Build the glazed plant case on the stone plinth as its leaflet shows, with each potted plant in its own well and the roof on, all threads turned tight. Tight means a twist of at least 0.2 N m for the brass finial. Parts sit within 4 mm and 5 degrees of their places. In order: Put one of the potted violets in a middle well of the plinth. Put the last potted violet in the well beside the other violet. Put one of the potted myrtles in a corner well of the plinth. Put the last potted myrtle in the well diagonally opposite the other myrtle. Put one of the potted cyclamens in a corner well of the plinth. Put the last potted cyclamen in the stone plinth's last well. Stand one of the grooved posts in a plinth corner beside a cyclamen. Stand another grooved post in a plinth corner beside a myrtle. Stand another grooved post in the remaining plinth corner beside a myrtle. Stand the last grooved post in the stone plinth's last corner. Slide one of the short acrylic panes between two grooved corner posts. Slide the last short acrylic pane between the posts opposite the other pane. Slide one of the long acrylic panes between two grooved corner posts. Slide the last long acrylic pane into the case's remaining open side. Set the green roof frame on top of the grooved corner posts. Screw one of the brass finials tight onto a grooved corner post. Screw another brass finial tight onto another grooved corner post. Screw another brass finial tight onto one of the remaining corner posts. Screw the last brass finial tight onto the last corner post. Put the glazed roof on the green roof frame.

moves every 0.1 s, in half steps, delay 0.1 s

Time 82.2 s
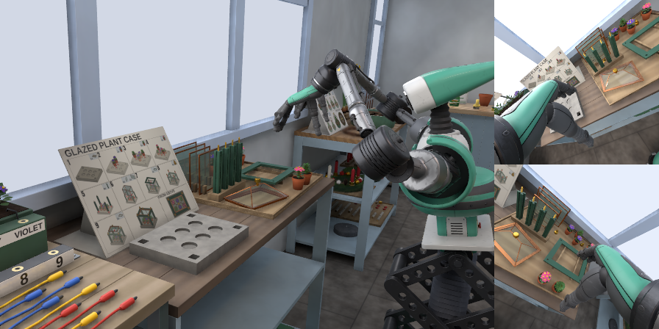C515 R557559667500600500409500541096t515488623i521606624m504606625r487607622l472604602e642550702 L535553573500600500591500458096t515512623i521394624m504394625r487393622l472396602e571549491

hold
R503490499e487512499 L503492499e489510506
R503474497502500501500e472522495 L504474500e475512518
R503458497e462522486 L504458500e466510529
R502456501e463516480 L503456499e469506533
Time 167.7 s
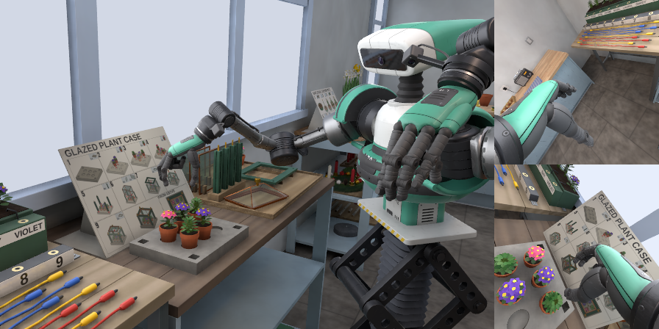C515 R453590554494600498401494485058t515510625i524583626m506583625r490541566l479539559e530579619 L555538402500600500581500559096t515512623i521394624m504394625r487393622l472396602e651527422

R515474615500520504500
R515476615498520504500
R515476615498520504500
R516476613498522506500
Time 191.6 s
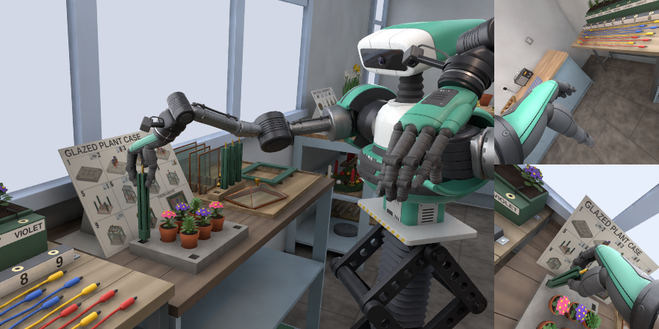C515 R434583522500600500411500546017t516530624i524562625m507562626r490543556l478542551e516555569 L555538402500600500581500559096t515512623i521394624m504394625r487393622l472396602e651527422

hold
hold
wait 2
R501502498i498493497
R502504496501500503500
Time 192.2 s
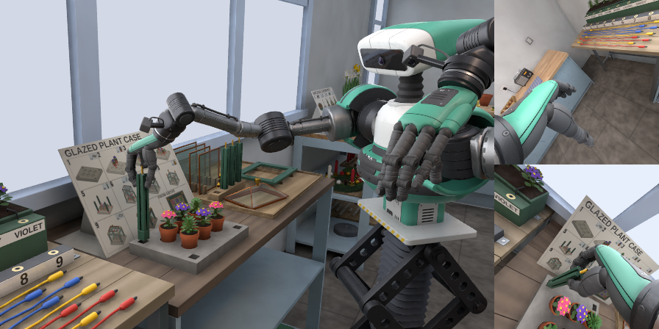C515 R433583522500600499411500545017t516530624i524562625m507562626r490543556l478542551e516555568 L555538402500600500581500559096t515512623i521394624m504394625r487393622l472396602e651527422

R503508497502500505500
R503510499
R502512501
R500510500
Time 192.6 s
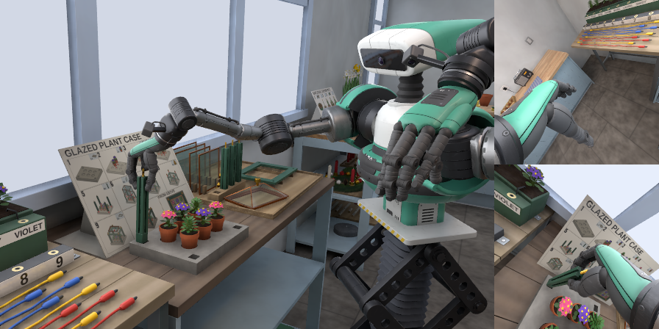C515 R434585521498600500411498545017t516530624i523562625m507562625r490543556l478542551e516557569 L555538402500600500581500559096t515512623i521394624m504394625r487393622l472396602e651527422

R499514502
R499518502
R500498500
hold
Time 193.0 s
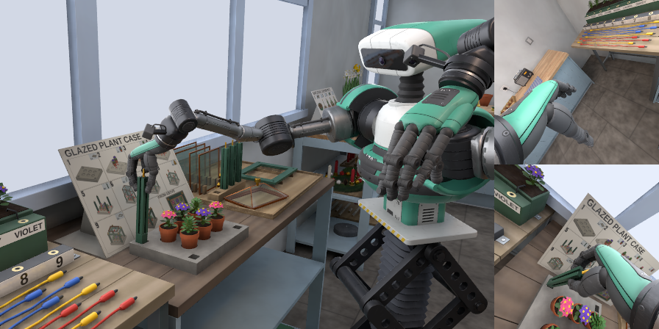C515 R434586521497600500411497545017t515530624i523562625m507561625r490543556l478542551e516558569 L556538402500600500581500559096t515512623i521394624m504394625r487393622l472396602e651527422

hold
hold
hold
hold
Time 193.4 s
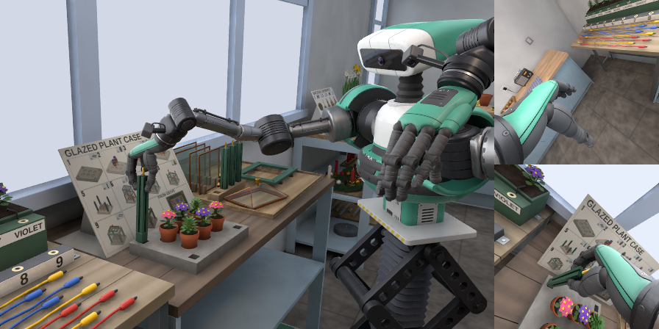C515 R434585521498600500411498545017t515530625i523562625m507561625r490543556l478542551e516557569 L555538402500600500581500559096t515512623i521394624m504394625r487393622l472396602e651527422

R499490502
R499482502
R500482500
hold
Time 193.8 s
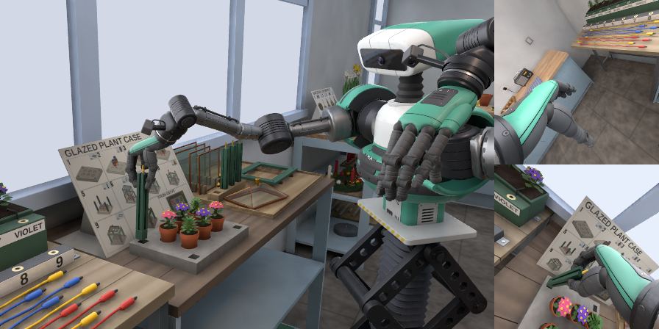C515 R434583521498600500411498545017t515530625i523562625m507561625r490543556l478542551e516557569 L555538402500600500581500559096t515512623i521394624m504394625r487393622l472396602e651527422

hold
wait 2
R499500502501498498500
R497502501502496496500
R497502501500496494500
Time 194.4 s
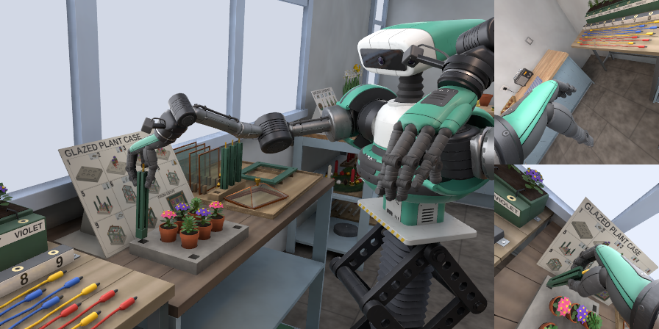C515 R434583521498600501411498545017t515530625i523562625m507561625r490543556l478542551e516556569 L555538402500600500581500559096t515512623i521394624m504394625r487393622l472396602e651527422

hold
R500500500501498498500
hold
hold
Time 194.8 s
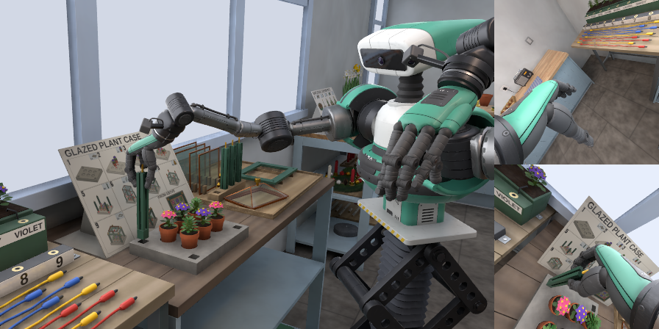C515 R433583521501600501410501543017t515530625i523562625m507561625r490543556l478542551e516555568 L555538402500600500581500559096t515512623i521394624m504394625r487393622l472396602e651527422

R500498500i500494498
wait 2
R499500502
R500506504
R500510504
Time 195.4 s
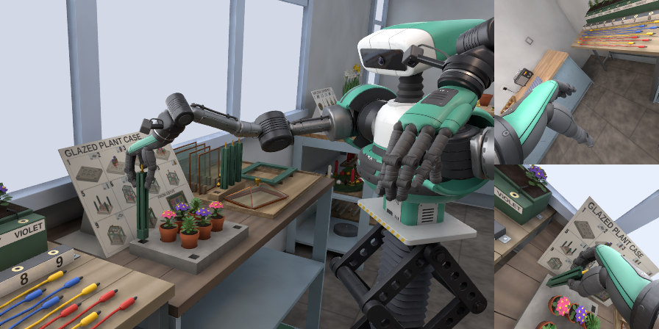C515 R433583521501600501410500543017t516530625i524562625m507561625r490543556l478542551e516555567 L555538402500600500581500559096t515512623i521394624m504394625r487393622l472396602e651527422

R501512503
R500512500
R500512500
R500510500
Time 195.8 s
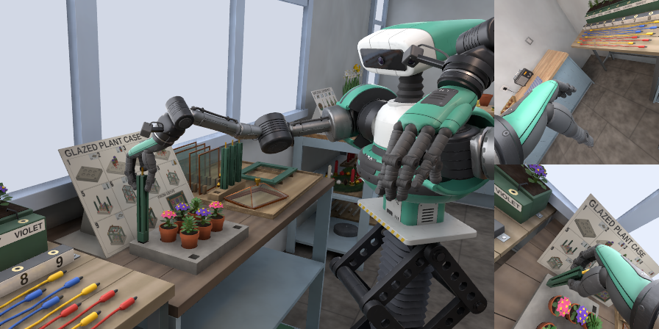C515 R433586522501600501410500543017t516530625i524562625m507561625r490543556l478542551e516556568 L555538402500600500581500559096t515512623i521394624m504394625r487393622l472396602e651527422

R500510500
R500512500
R502512501
R502512501
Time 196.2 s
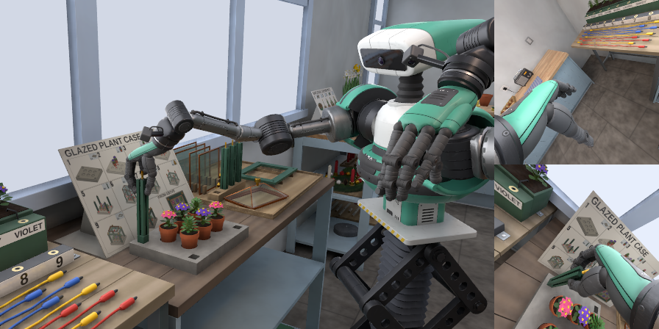C515 R433588522501600501410500543017t516530625i524562625m507561625r490543556l478542551e517558568 L555538402500600500581500559096t515512623i521394624m504394625r487393622l472396602e651527422

R500510500
R500512500
R500508500
hold
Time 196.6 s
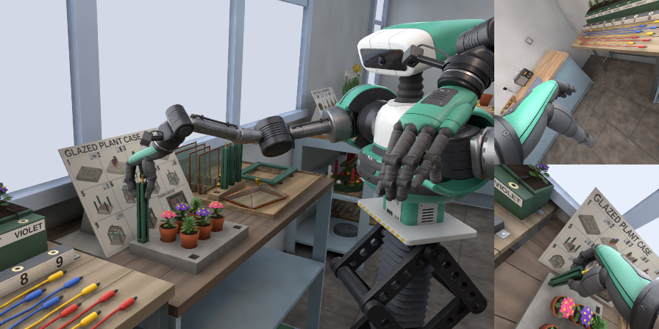C515 R433590522501600501410500543017t516530625i524562625m507561625r490543556l478542551e517559568 L555538402500600500581500559096t515512623i521394624m504394625r487393622l472396602e651527422

hold
Rt500515495i499495499
R500496500t500507498i500497499m499496498
Rt500499500i500500499m500500501
R500496500i500501500m500501500
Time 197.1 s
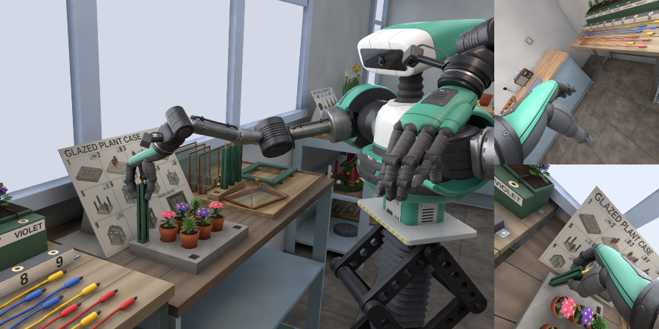C515 R433591522501600501410500543018t515529624i524562625m506562625r490543556l478542551e517559569 L555538402500600500581500559096t515512623i521394624m504394625r487393622l472396602e651527422

Rt500499500i500502500m500502500
Rt500499500i500502500m500502499
Rt500497500i500503500m500503500
Rt500493500i500508501m500509500r500499502l500499501
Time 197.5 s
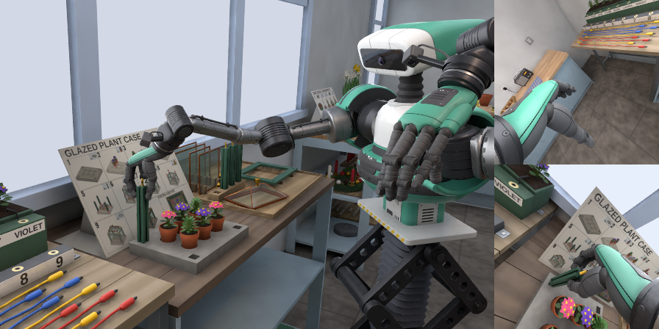C515 R433591522501600501410500543022t515527625i524565625m506564625r490543556l478542551e517559568 L555538402500600500581500559096t515512623i521394624m504394625r487393622l472396602e651527422

Rt500494500i500506501r500498506l501498506
Rr500498504l500499504
R502498501i500501500r500497504l500499502
R502484501i500501500r500498504l501498503
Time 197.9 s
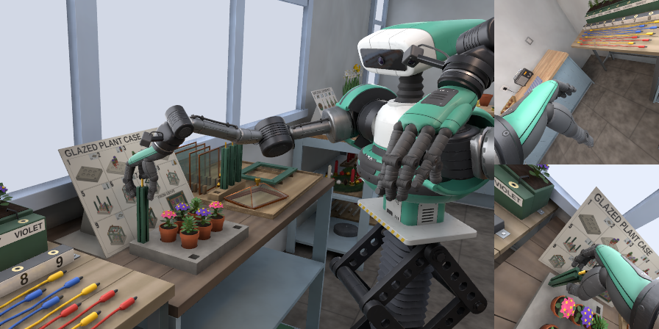C515 R433591522501600501410500543036t515521625i524571626m506573626r490541560l478540555e517559568 L555538402500600500581500559096t515512623i521394624m504394625r487393622l472396602e651527422

R500466500
R501446503
R503438508r500501502l500500501
R510444524501496498500l500501501
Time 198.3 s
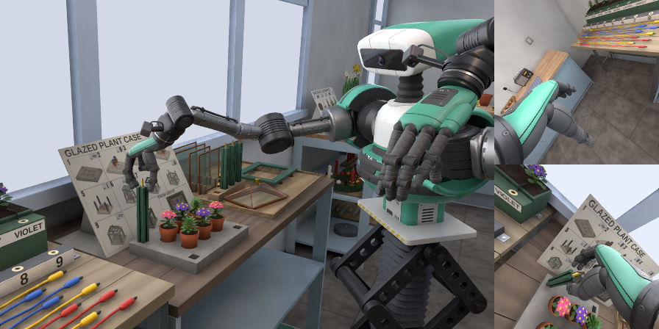C515 R433583522501600501410500543036t515521625i524572625m506573626r490539564l479538558e516556568 L555538402500600500581500559096t515512623i521394624m504394625r487393622l472396602e651527422

R516464539501494498500
R524488562500490500500l500501501
R532506580500488500500e497550601
R539514594500486500500
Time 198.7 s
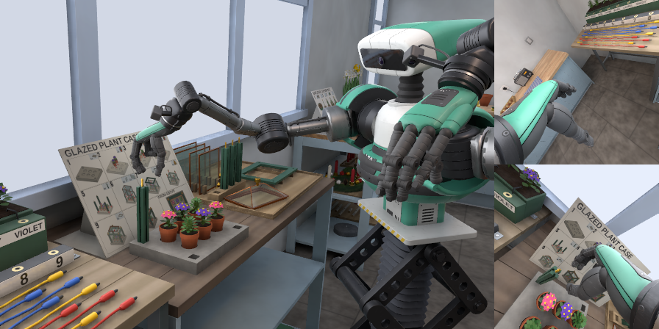C515 R437577531501600501408500538037t515521625i524572625m506573626r490540566l479539559e515558576 L555538402500600500581500559096t515512623i521394624m504394625r487393622l472396602e651527422

R541516599501486498500
R542516602499484497500
R542516602499484497500
R542516602501484498500
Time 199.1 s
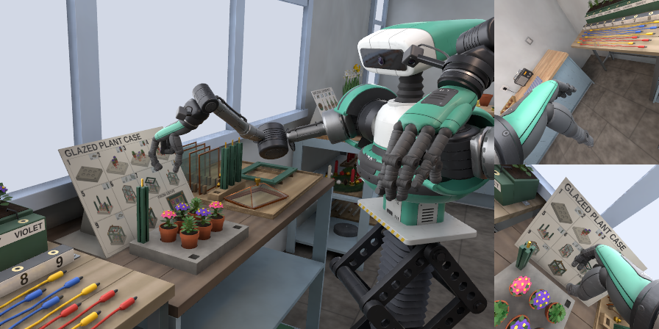C515 R445580550500600501404500529037t515521625i524572625m506573626r490540566l479539559e518568599 L555538402500600500581500559096t515512623i521394624m504394625r487393622l472396602e651527422

R543516600501484498500
R539514594501486498500
R536512586501488498500
R527510565501490498500
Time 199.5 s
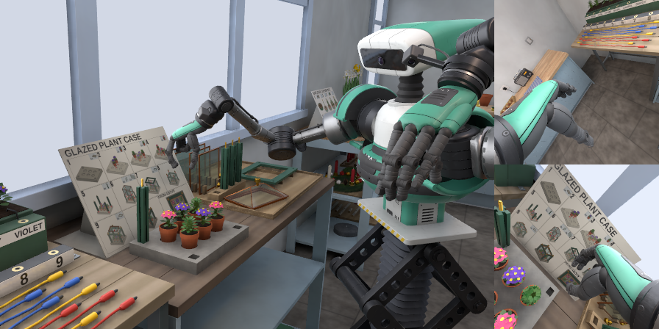C515 R453583570500600501402500519037t515521625i524572625m506573626r490540566l479539559e527574619 L555538402500600500581500559096t515512623i521394624m504394625r487393622l472396602e651527422

R519506547499492497500e531496550
R510504524
R504500510
R500500500500500500500
